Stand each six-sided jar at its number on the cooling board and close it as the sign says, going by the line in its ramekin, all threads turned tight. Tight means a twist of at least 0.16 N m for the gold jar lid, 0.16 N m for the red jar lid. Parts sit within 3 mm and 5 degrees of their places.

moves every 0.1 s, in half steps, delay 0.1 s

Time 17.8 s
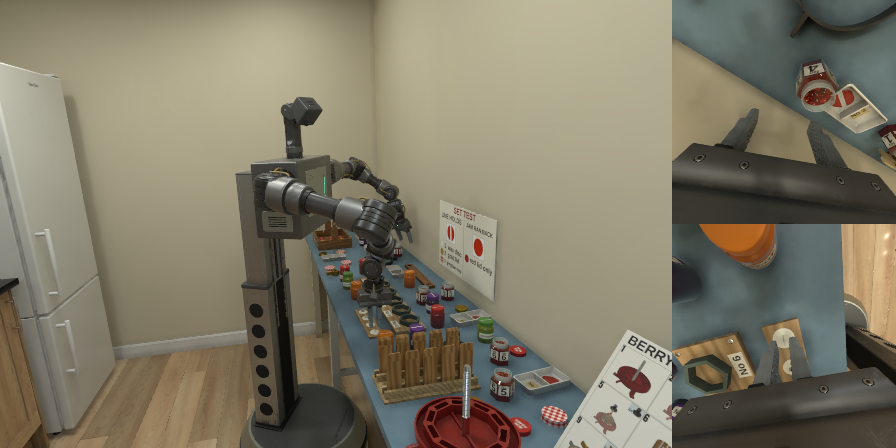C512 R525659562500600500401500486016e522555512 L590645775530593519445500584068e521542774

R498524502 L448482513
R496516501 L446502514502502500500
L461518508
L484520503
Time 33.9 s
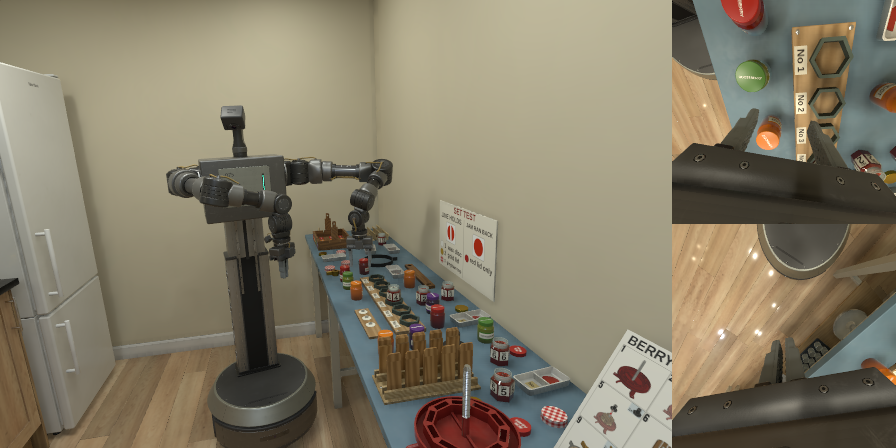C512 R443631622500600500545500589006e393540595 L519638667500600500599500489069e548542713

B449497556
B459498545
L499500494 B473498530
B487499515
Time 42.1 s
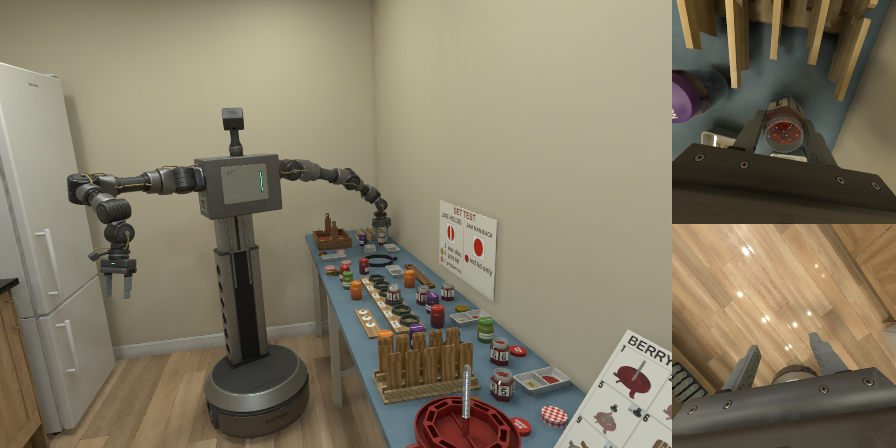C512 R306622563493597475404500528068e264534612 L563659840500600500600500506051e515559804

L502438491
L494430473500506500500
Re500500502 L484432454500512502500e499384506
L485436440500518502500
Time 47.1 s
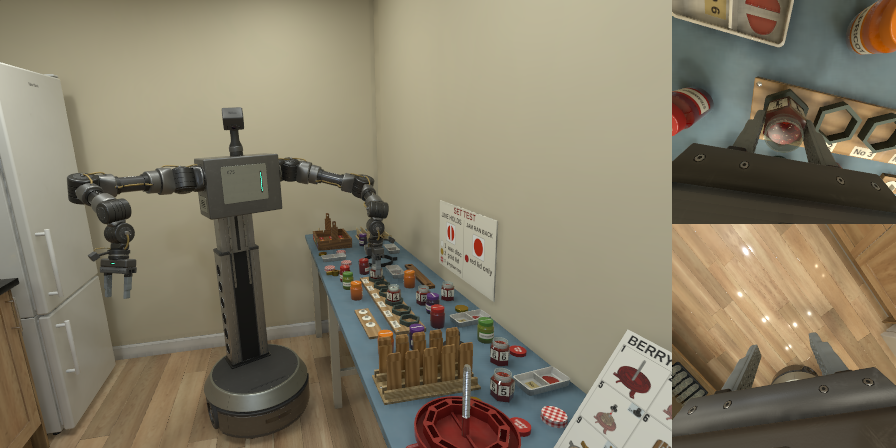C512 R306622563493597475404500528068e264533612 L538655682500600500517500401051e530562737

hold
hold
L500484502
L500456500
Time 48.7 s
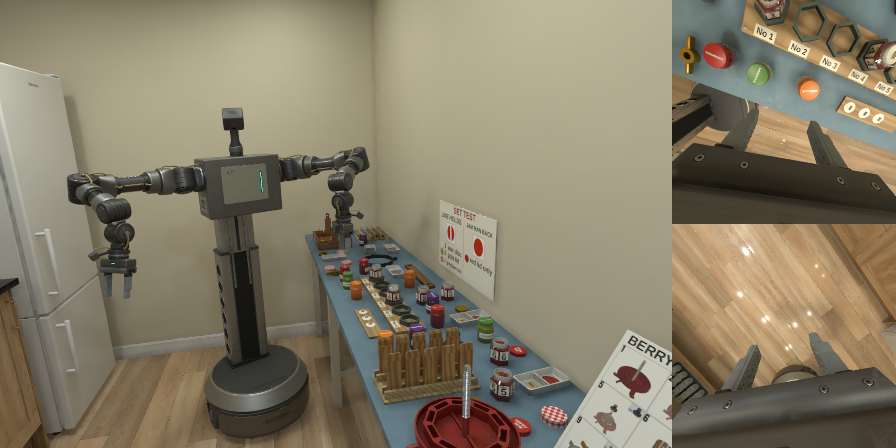C512 R306622563493597475404500528068e264534612 L498617649500600500533500405068e517523699

L403468421500488502500e430480415
L403468419498490500500e419466417
L405470422498490500500e416470424
L408470426500490500500
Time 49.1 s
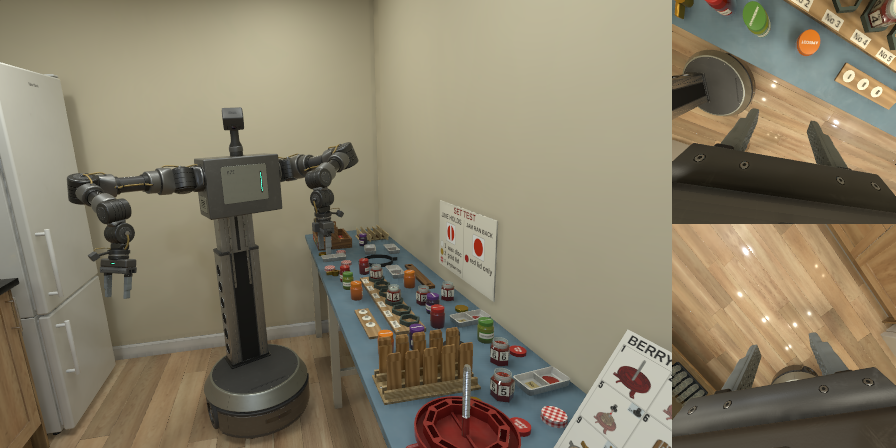C512 R306622563493597475404500528068e264534612 L480612635500600500540500408068e505519685

L418472434500490500500
L435478446500492500500
L450484460498494500500
L467490472498496500500
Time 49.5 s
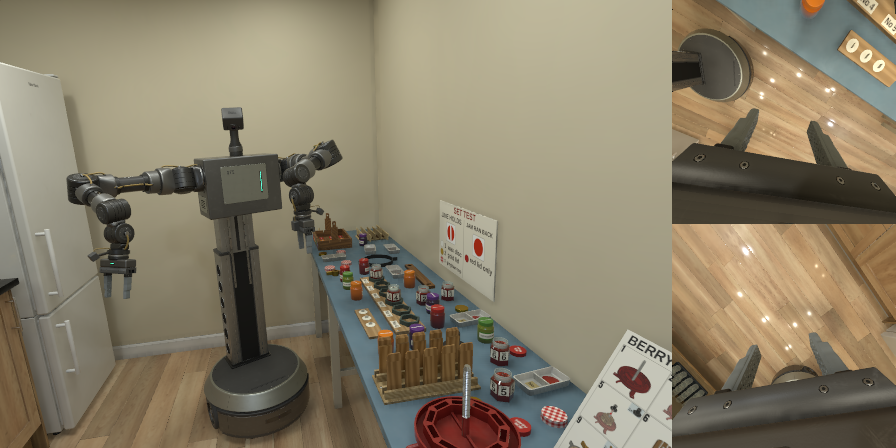C512 R306622563493597475404500528068e264534612 L462606621500600500546500411068e488517672

L483494485
hold
hold
hold
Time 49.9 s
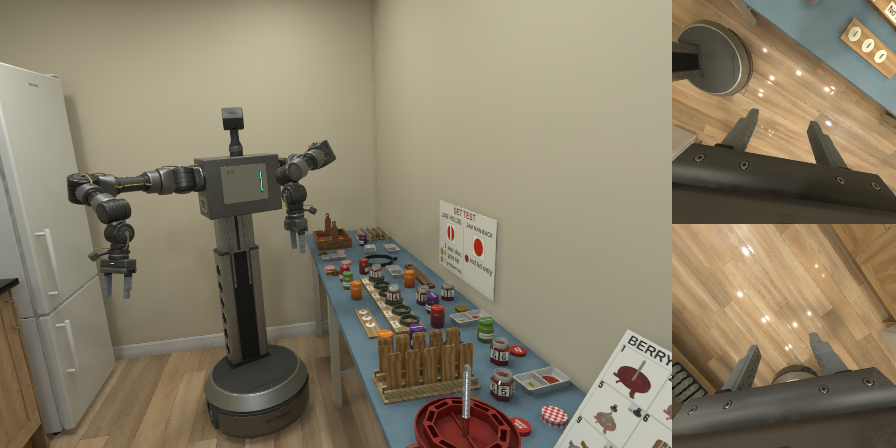C512 R306622563493597475404500528068e264534612 L457604617500600500548500412068e483517669

hold
hold
B503500500
B508500499
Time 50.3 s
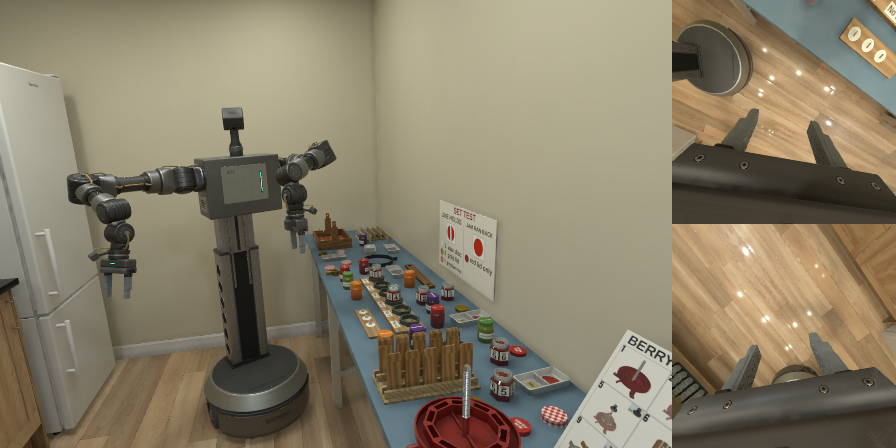C512 R306622563493597475404500528068e264534612 L457604617500600500548500412068e483517669

B514500497
B520500496
B525500496
B531500495
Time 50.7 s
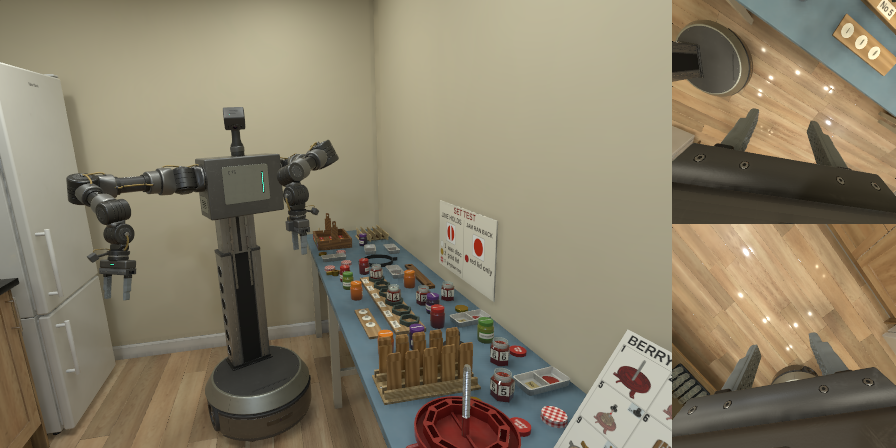C512 R309622558493597475404501529068e266534608 L460604611500600499547499412068e486517664

B536500493
B541500492
B545500492
B550500491
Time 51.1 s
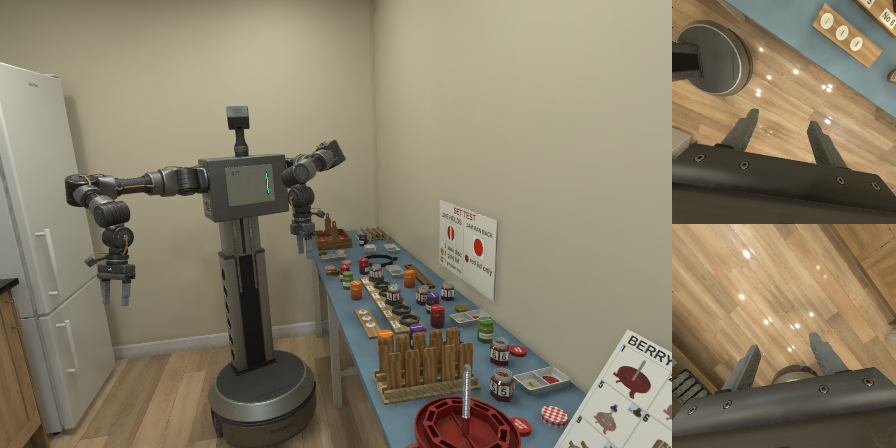C512 R314622546493597475405501530068e272534598 L466604595500600499545499411068e493517650

B554499490
B559499489
B562499490
B566499491
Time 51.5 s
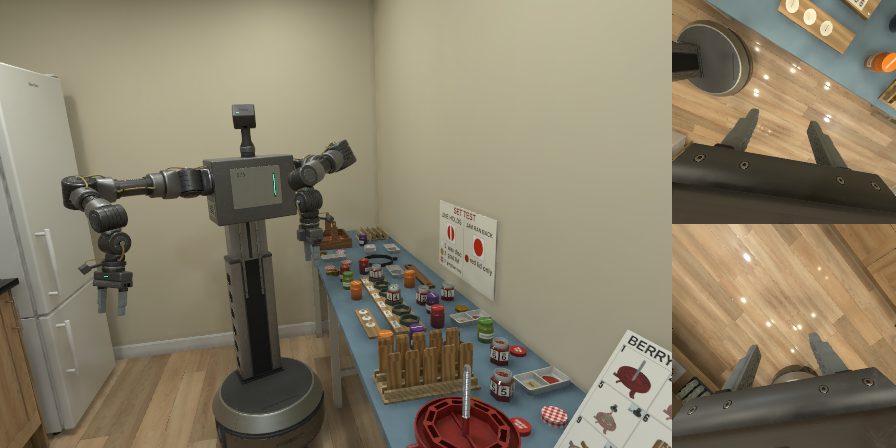C512 R321622528492597475406500533068e280534581 L474604572500600500543500409068e502517627

B568499489
B569499489
B572499488
B574499488
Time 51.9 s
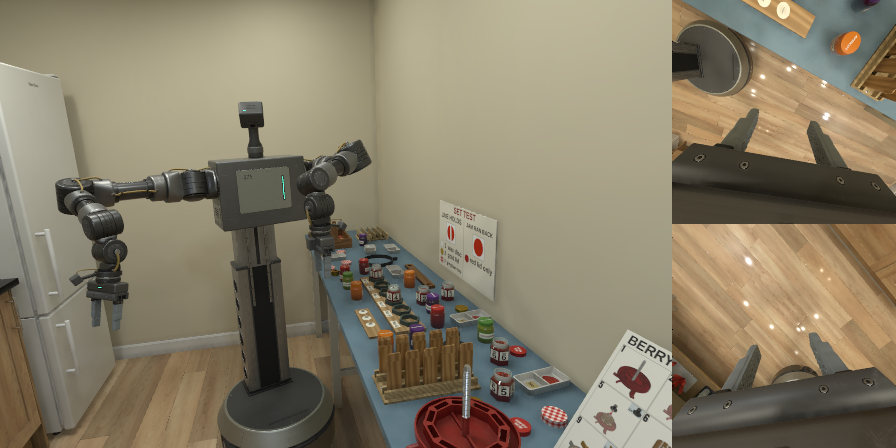C512 R329622505491597476407500536068e290534560 L484604544500600500539500408068e514517598

B575499488
B576499488
B576499488
B576499488
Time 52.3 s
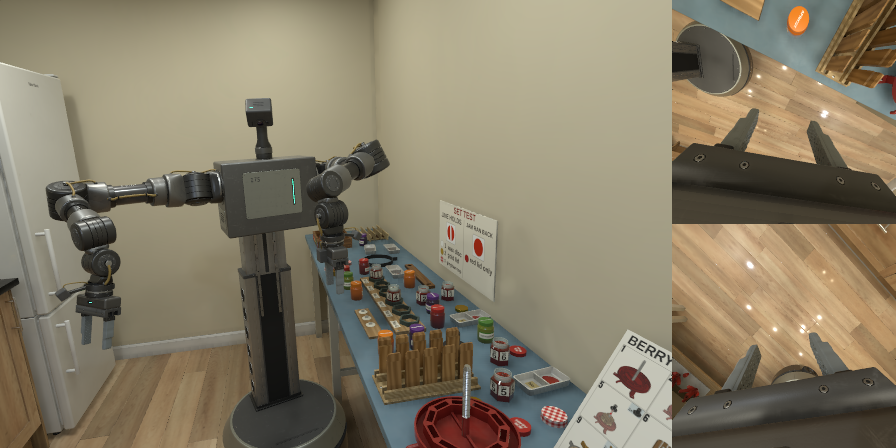C512 R337622479490597476408500540068e300534536 L494604512500600500536500407068e525517565

B574499488
B573499488
B572499488
B569499488
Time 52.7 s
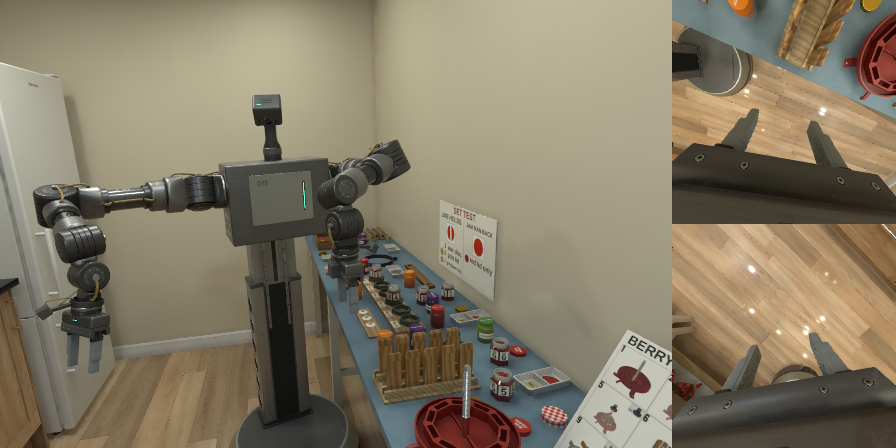C512 R344622453489597477410500543068e310534511 L502604481500600500532500405068e535517533

B567499489
B564499490
B562500490
B557500491
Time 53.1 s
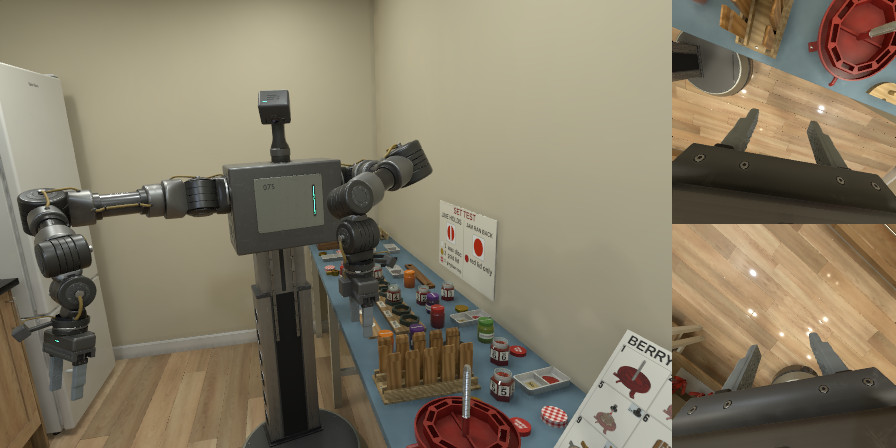C512 R350622430488597477411500546068e317534489 L508604452500600500529500404068e543517502

B553500491
B548499490
B544500491
B539500494
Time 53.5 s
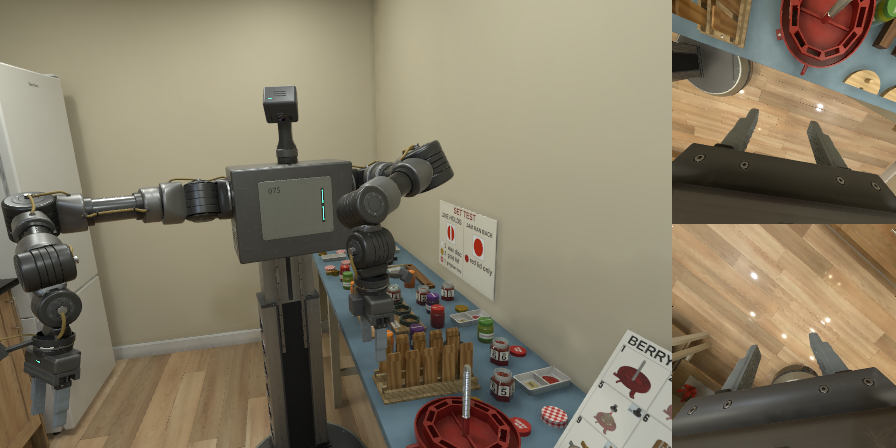C512 R353622412488597477413500549068e323534471 L512605430500600500526500404068e549517478

B534500495
B528500494
B523500496
B518500497
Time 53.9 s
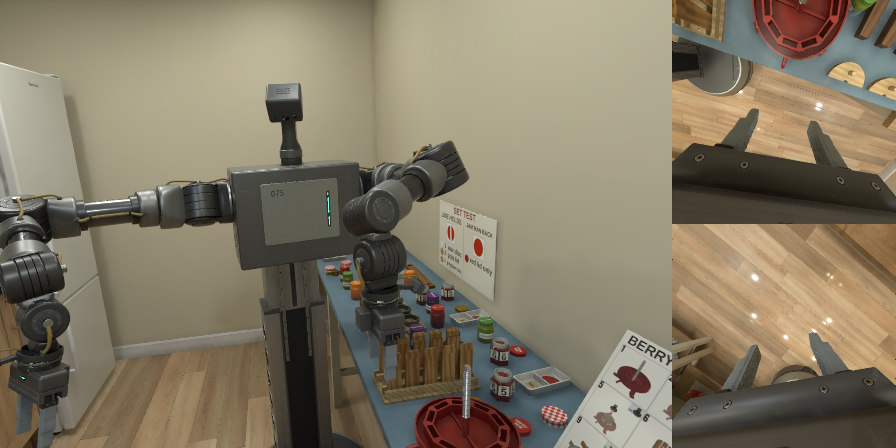C512 R356623400487597478413500550068e326534459 L515605416500600500525500403068e552517463

B512500498
hold
B501500501
B500500505
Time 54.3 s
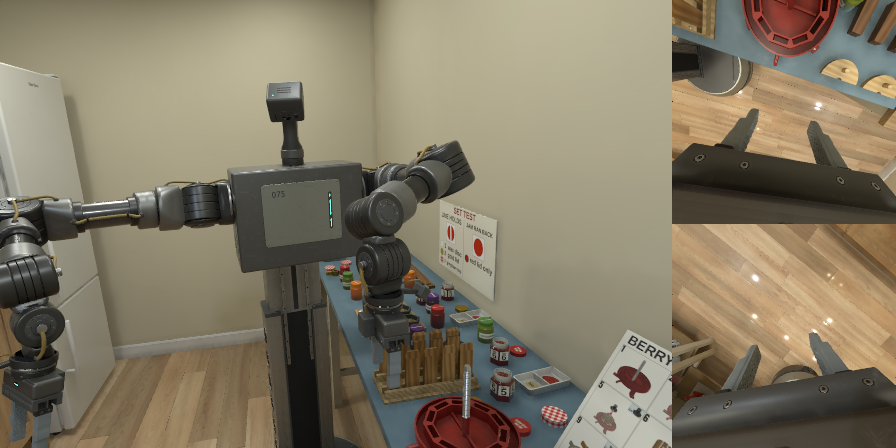C512 R356623397487597478414500550068e327534455 L516605412500600500525500403068e554517457

B500500512
B500500519
B500500526
R504500499 B500500532
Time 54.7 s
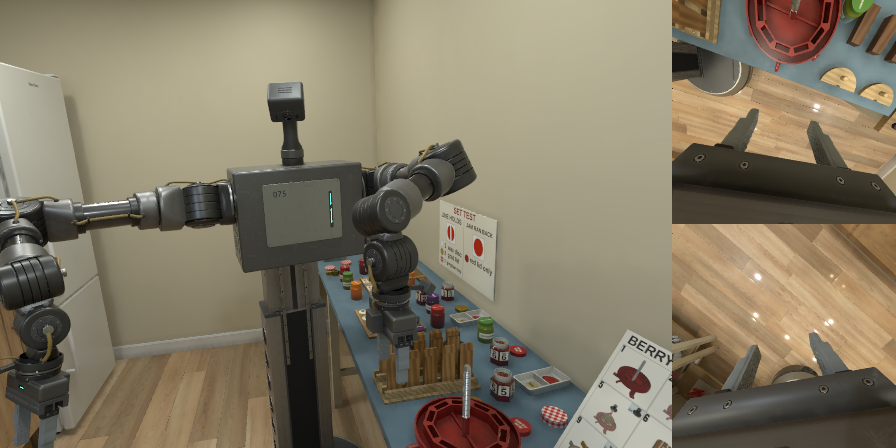C512 R362622393488597477412501547068e330534451 L521604414500600500529500404068e556517460

R504498499 B500500538
B500500543
L502500502 B500500548
B500500553
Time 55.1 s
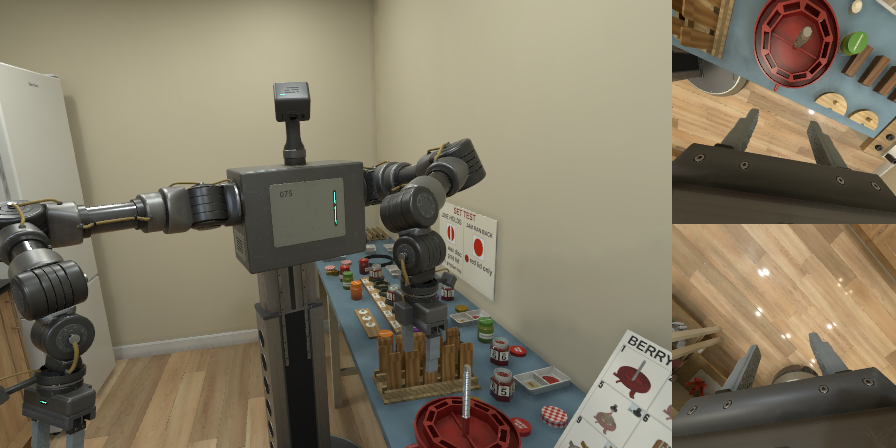C512 R384622380492597476406500534068e345533432 L538604423500600500541500409068e568517474

R502500500 L502500502 B500500559
B500500562
B500500568
B500500571
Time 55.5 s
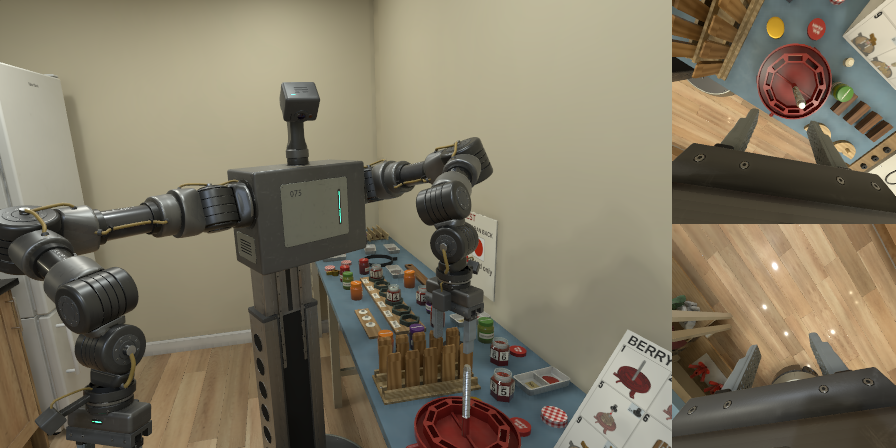C512 R411622370496597475402500519068e361533417 L556604437500600500555500417068e576517489

R502498502 B500500575
L502500502500498500500 B500500577
B500500580
B500500583
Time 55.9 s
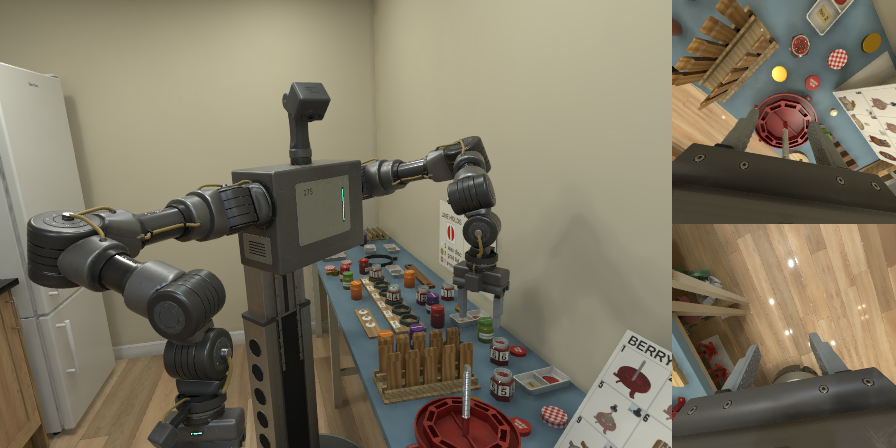C512 R451622362501597474400500497068e392533397 L578604460500600500573500432068e585517515

B500500586
B500500586
B500500586
B500500587
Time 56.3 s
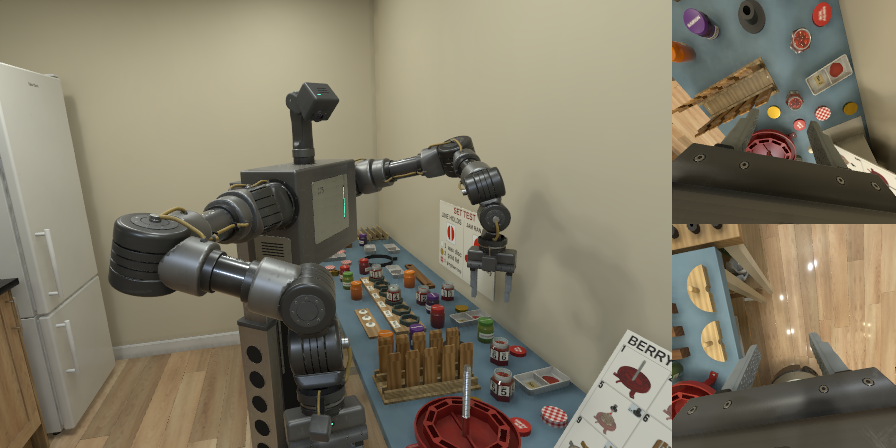C512 R497622365508597475404500472068e430533384 L595605492500600500588500453068e588517546

B500500587
B500500587
B500500585
B500500584
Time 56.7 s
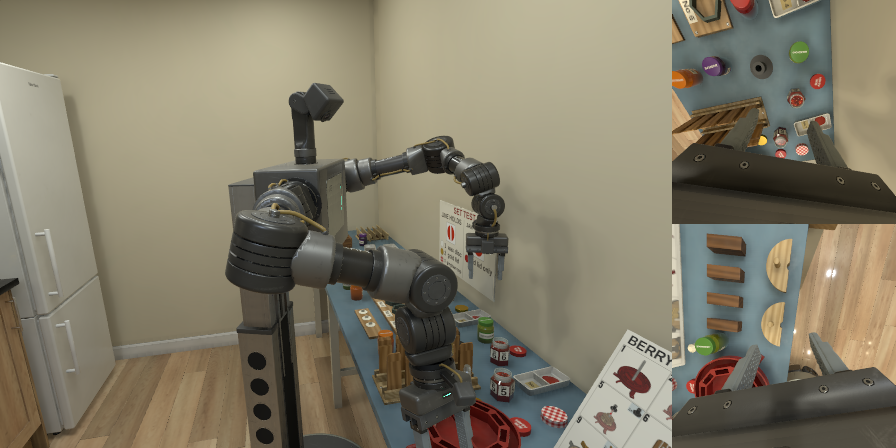C512 R541622380514597478415500448068e472533381 L604605527500600500597500477068e583517578

B500500582
B500500580
B500500575
B500500573
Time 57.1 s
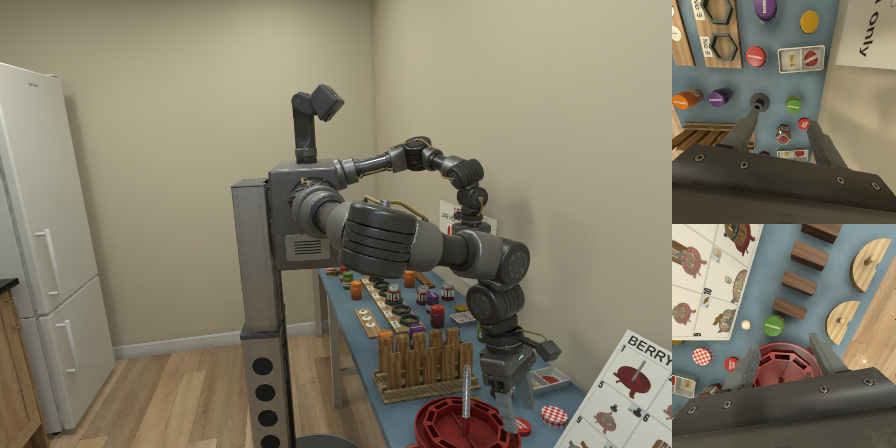C512 R582622406519597483432500427068e520533391 L603605565500600500600500504068e567517612

B500500568
B500500565
B500500561
R498500498 B500500556
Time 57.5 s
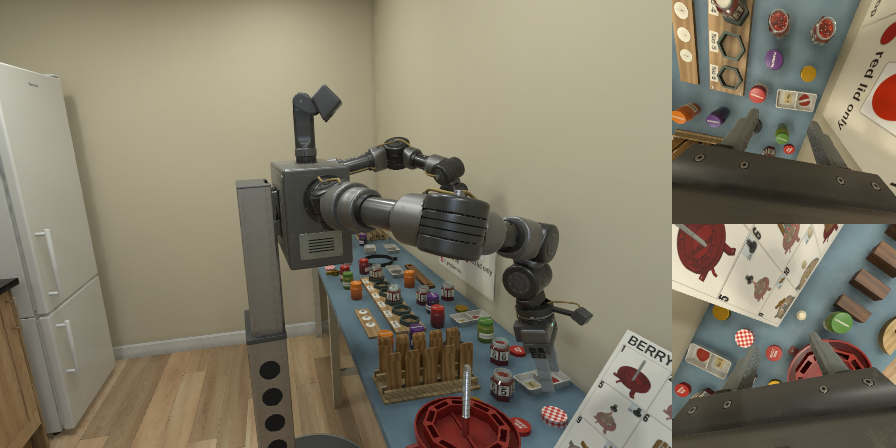C512 R604622429522597486445500416068e542533401 L597605589500600500598500521068e556517627

L500498498 B500500550
B500500545
B500500540
R500500498 L500500498 B500500534
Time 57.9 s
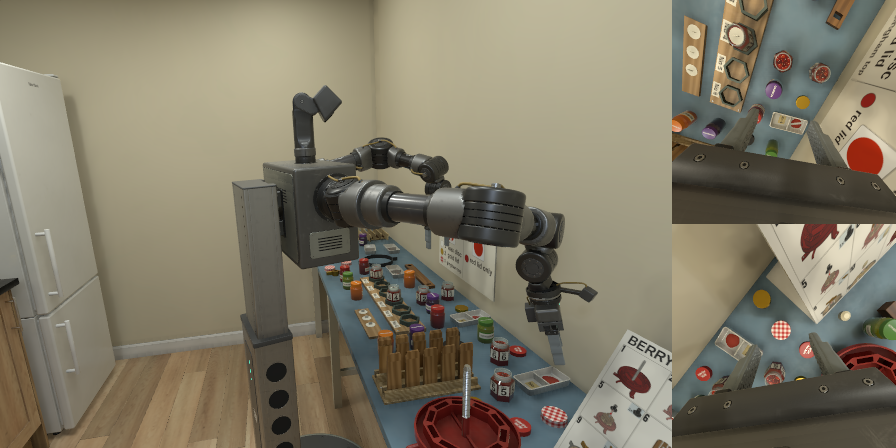C512 R619622451524597489458500409068e563533415 L589604608500600500594500535068e542517640

B500500528
B500500522
L500500498500502500500 B500500516
R497500497 B500500509
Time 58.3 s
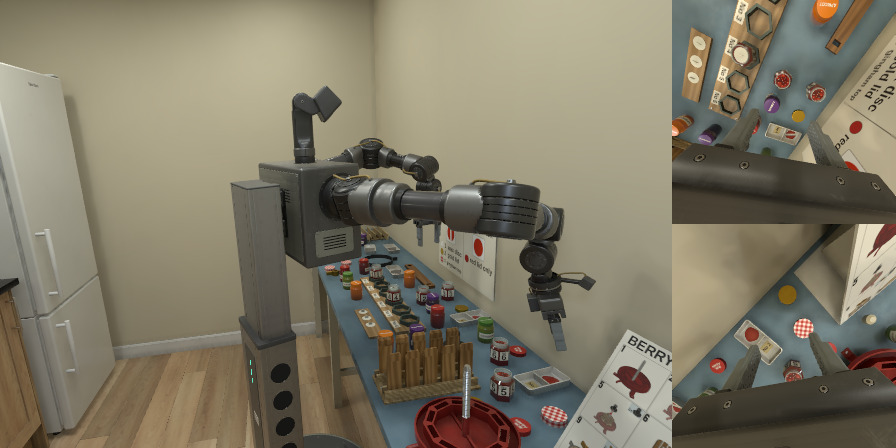C512 R626622464524597491466500406068e575534425 L583604618500600500591500542068e532517647

hold
hold
hold
hold
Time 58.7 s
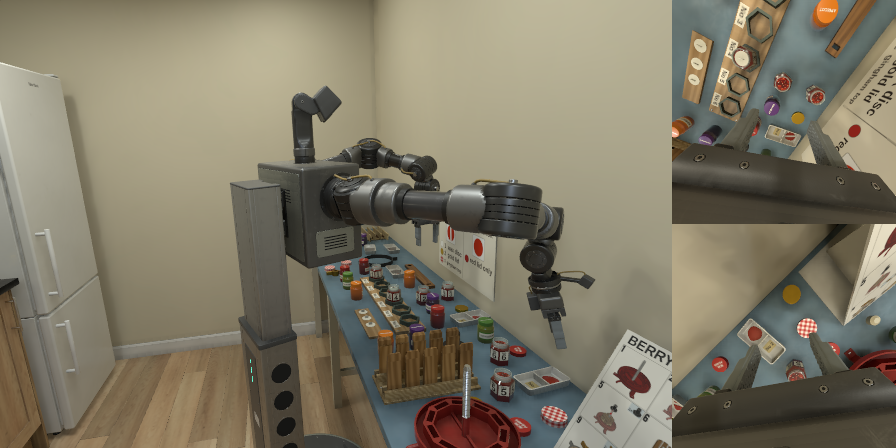C512 R626622464524597492467500406068e575534425 L582604618500600500591500542068e531517648

hold
L497528503
L495558503
L493590506
L494608510
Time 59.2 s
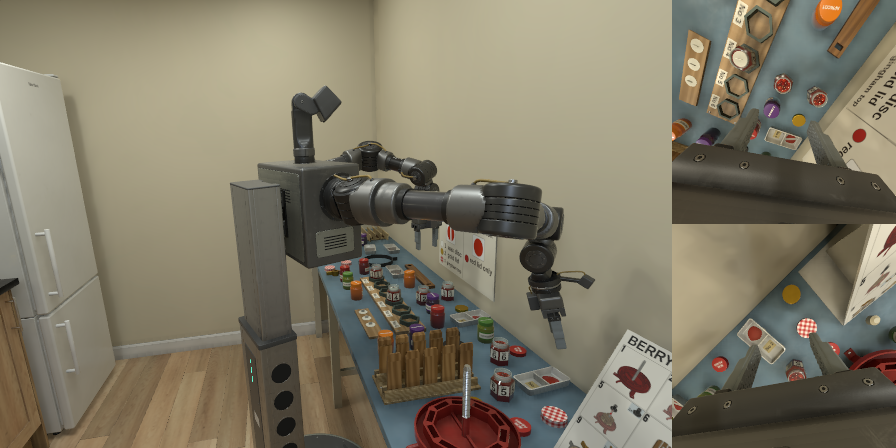C512 R626622464525597492466500406068e575534425 L582610618500600500591500542068e532521648

L492618510
L491608508
L491592506e505560495
L495572503e504544491
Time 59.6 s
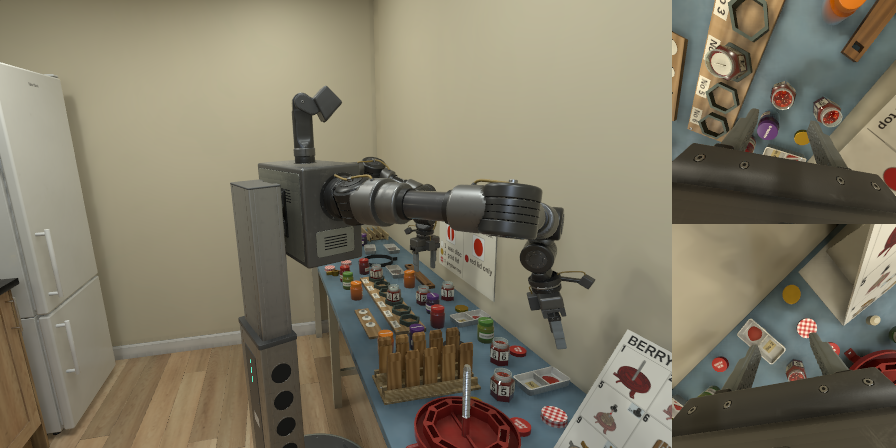C512 R626622464524597492466500406068e575534425 L580634620500600500591500542068e533537649

L498550500
L498532500
L500514502
L500504500
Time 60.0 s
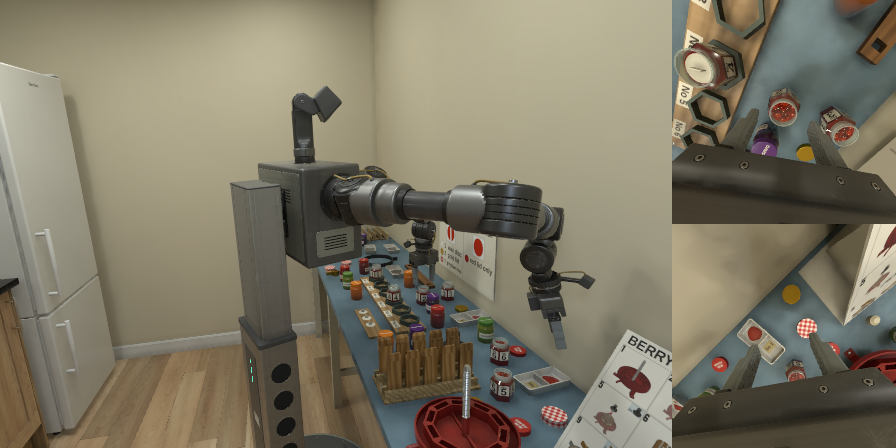C512 R626622464524597492466500406068e575534425 L580646621500600500591500542068e534545647

hold
hold
hold
L500518500
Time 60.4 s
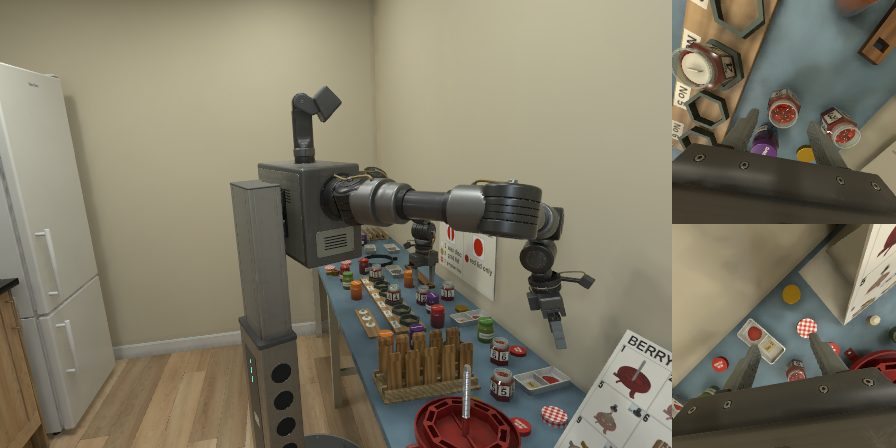C512 R626622464524597492466500406068e575534425 L580647621500600500591500542068e534545647

L498538498
L498550498
L500546500
L500536500
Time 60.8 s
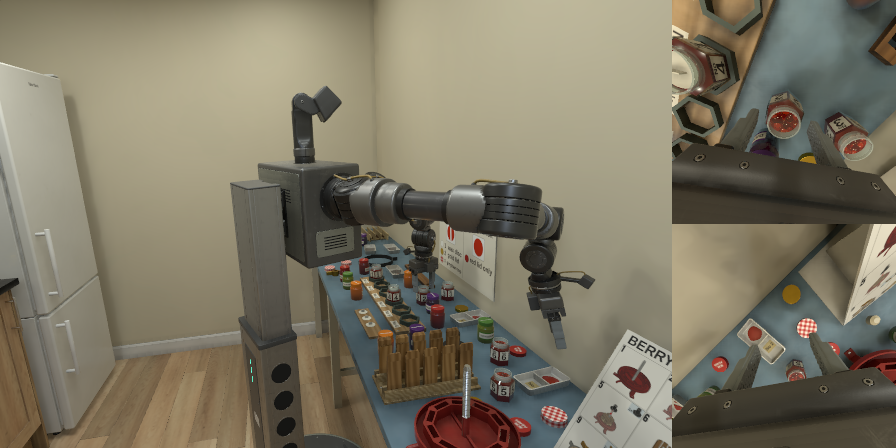C512 R626622464524597492466500406068e575534425 L579654621500600500591500542068e534550645

L500524500
L498512500
hold
L500500500
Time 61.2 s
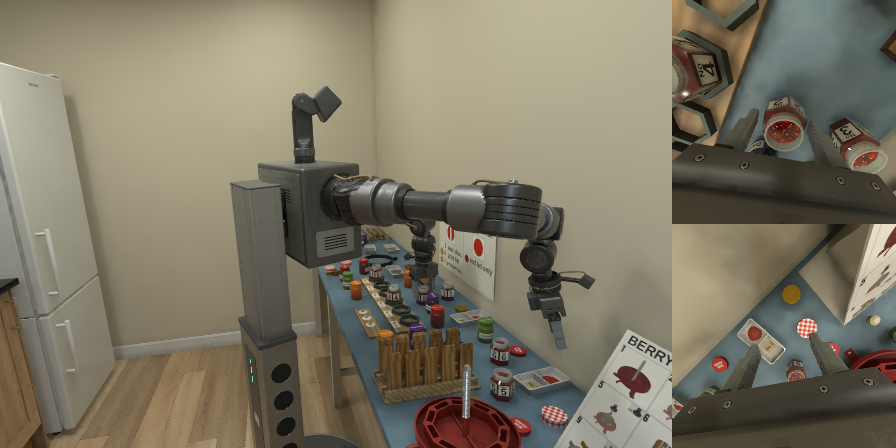C512 R626622464524597492466500406068e575534425 L579659621500600500591500542068e534555643

hold
L500500500500500500472
hold
hold
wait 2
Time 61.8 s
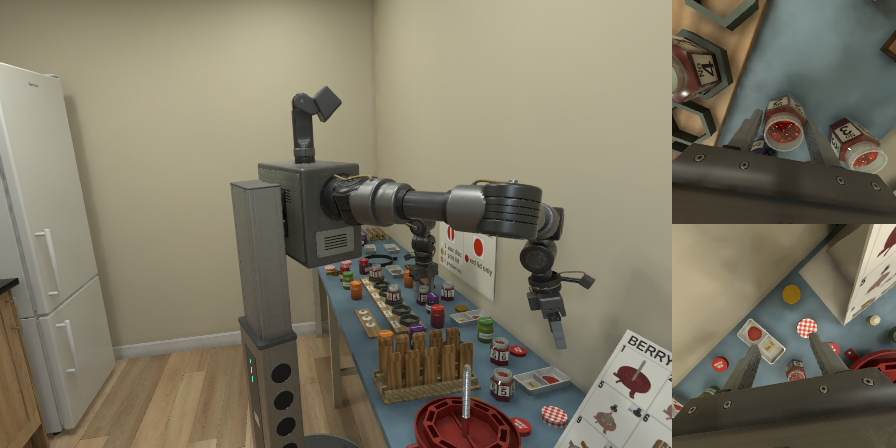C512 R626622464524597492466500406068e575534425 L579659620500600500591500542052e534555643

hold
R502504498 L500494502
R517522486499500496500 L498470502
R535544474496500491500 L491442508500498500500
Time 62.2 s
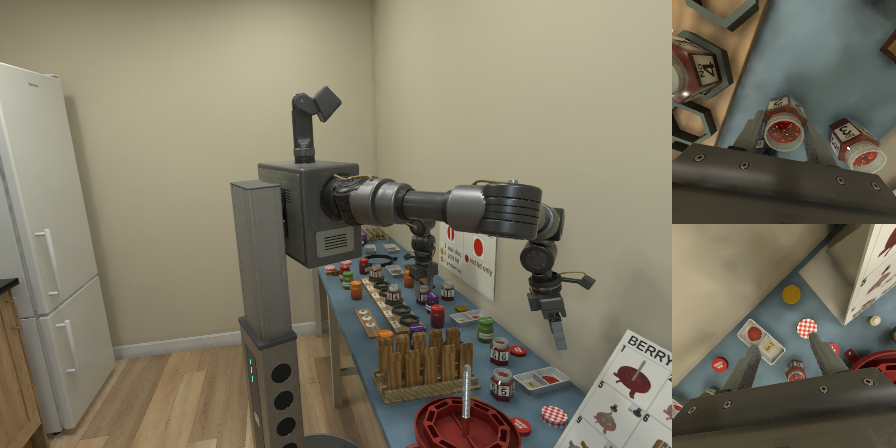C512 R627623464525597492467501406068e575534425 L579658621500600500591500542051e534555644

R551570460495500487500 L473420528500494500500
R561588452495500485500e510538510 L452414551500490502500e464430579
R561598450494500483500 L432428574500488502500e448436593
R552596456495500485500 L419454587498486502500e436454600
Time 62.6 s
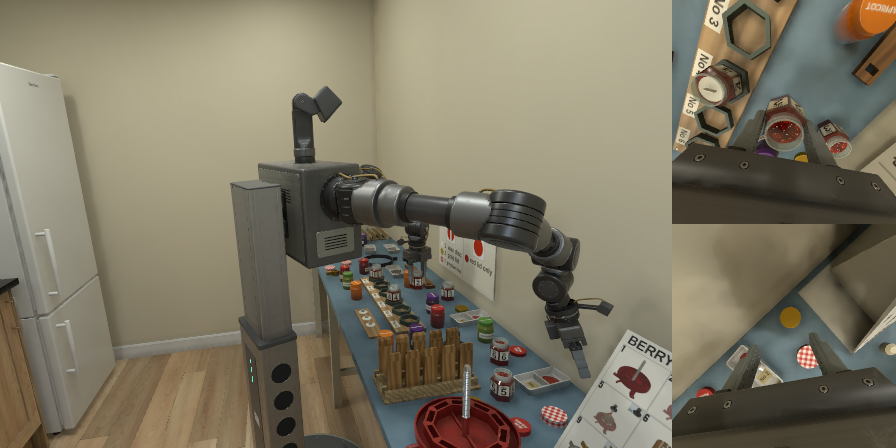C512 R638639455533594488466500406068e577539427 L573642628501600501588499547051e530543655

R538584469496500489500e518548525 L412482593498482500500
R522576481498500492500 L410498597500482500500
R510554492 L415512590500484500500
R503534497 L421522580500484502500
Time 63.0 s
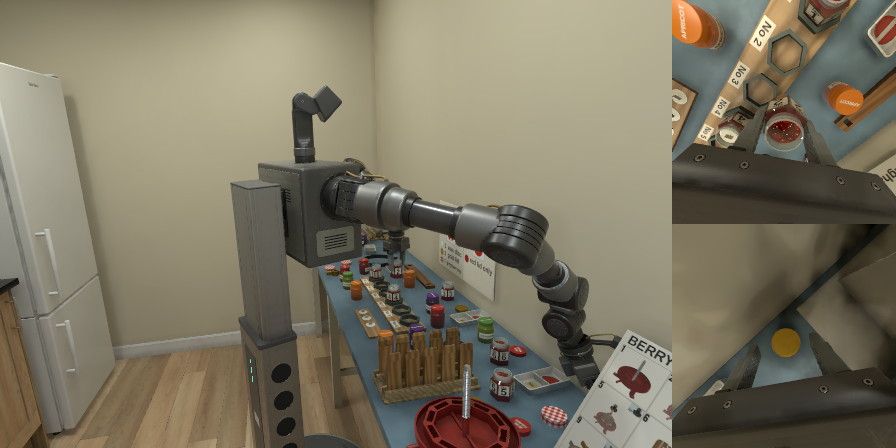C512 R646657449539591486466500406068e582548433 L555639648501600500582499557051e514537676

R500518500500498498500 L436534565500488502500
L455540547500492500500
L476538524
L491528508
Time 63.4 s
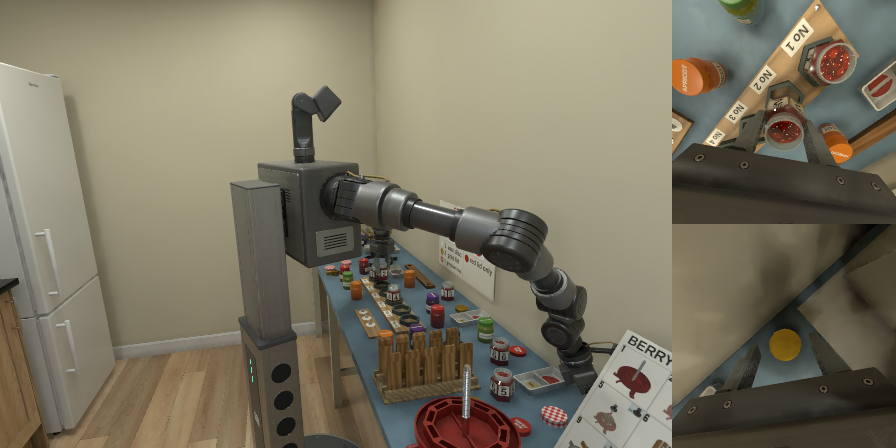C512 R646660449540590486467500406068e583551435 L542646660500600500577500564051e501542687

L500514500
hold
L500498500
Le502492500
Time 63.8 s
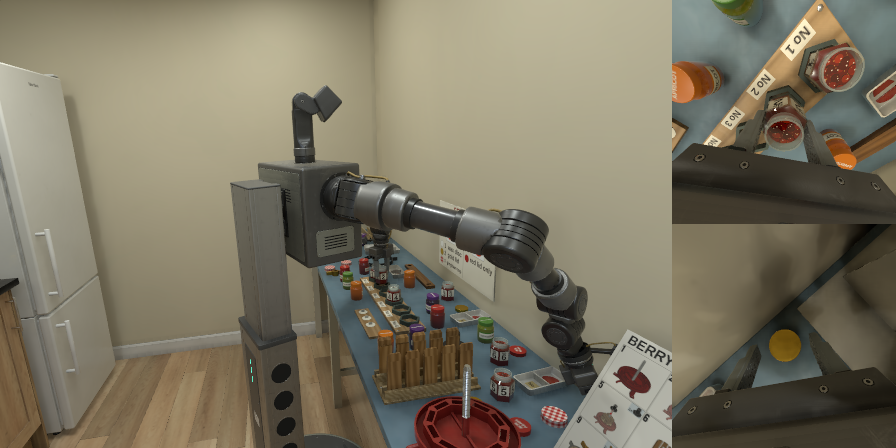C512 R646660449540591486467500406068e583551435 L542649661500600500577500564051e500545687

hold
hold
R500514500 L500510498
R498528502 L500524498
